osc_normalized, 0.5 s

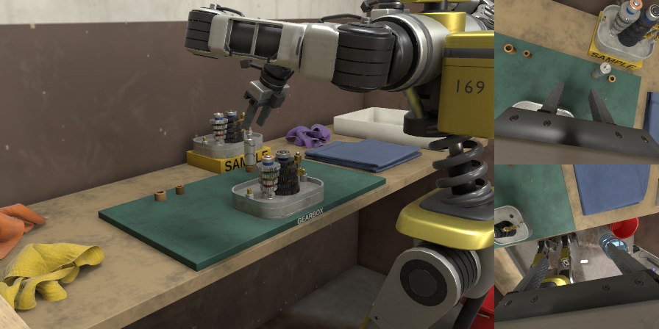R 280 -270 1139, 0 0 -100, 0 -100 0, 110. L 504 5 986, 50 3 -87, 6 -100 0, 47. Base. Camera -356 856 1228, 69 -66 -28, -70 -72 -3

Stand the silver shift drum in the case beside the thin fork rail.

[0.000, 0.000, 0.000, 0.000, 0.000, 0.000, -1.00, 0.471, -0.353, -0.098, 0.006, 0.006, -0.363, 0.14, 0.000, 0.000, 0.000]
